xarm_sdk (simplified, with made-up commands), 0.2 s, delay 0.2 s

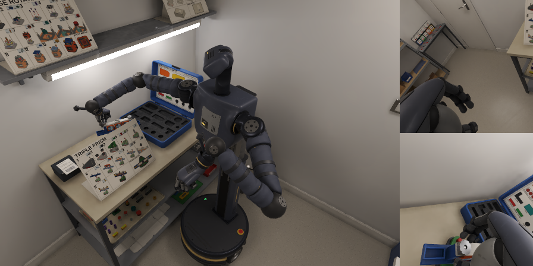R 425 -643 209, -1 0 -100, -66 -75 0, 33, tips 15 23 124, 24 71 126, 6 72 125, -10 41 61, -21 39 57. L 438 202 389, -1 0 -100, -94 34 1, 21, tips 15 -29 125, 24 -65 125, 7 -65 125, -10 -41 66, -21 -39 60. Base. Camera 838 694 1192, -53 -56 -64, -74 67 2
right.set_servo_cartesian([424.8, -643.2, 208.7, 179.9, 0.3, -41.6])
right.set_gripper_position(296)
right.move_thumb(15.3, 23.0, 123.9)
right.move_index(24.2, 70.8, 125.5)
right.move_middle(6.1, 72.0, 125.0)
right.move_ring(-9.9, 41.0, 61.4)
right.move_little(-21.5, 39.4, 57.0)
left.set_servo_cartesian([438.1, 202.1, 388.8, 179.6, 0.0, -110.0])
left.set_gripper_position(190)
left.move_thumb(14.7, -28.9, 124.7)
left.move_index(23.9, -65.2, 125.5)
left.move_middle(6.8, -65.5, 125.0)
left.move_ring(-9.8, -40.7, 65.7)
left.move_little(-21.1, -39.3, 59.5)
base.move(0.0, 0.0, 0.0)

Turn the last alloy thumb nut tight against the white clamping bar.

right.set_servo_cartesian([422.3, -644.8, 208.9, 180.3, -0.3, 3.4])
right.move_thumb(15.4, 22.7, 124.0)
right.move_index(24.2, 70.9, 125.5)
right.move_middle(6.1, 70.8, 125.0)
right.move_ring(-9.9, 41.0, 64.7)
right.move_little(-20.8, 38.8, 59.3)
left.set_servo_cartesian([437.4, 202.2, 389.1, 179.7, 0.0, -110.0])
left.set_gripper_position(191)
left.move_thumb(14.6, -28.4, 124.9)
left.move_index(24.1, -65.6, 125.8)
left.move_middle(6.8, -65.3, 124.9)
left.move_little(-21.7, -39.4, 59.0)
